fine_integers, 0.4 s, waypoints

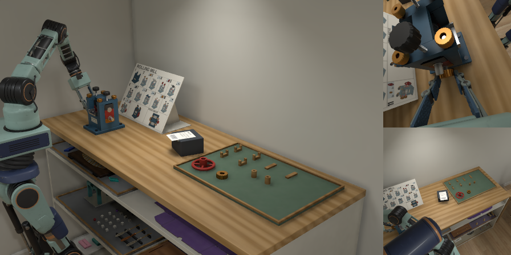R 494 313 85, 17 -44 -88, -98 -1 -19, 40. Base. Camera -516 -1747 830, 59 72 -36, 77 -63 -1
49359,31254,8513,19982,-20693,6697,4041,0,0,0

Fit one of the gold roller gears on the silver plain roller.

49372,29821,8496,19960,-20675,6688,3104,1,1,1
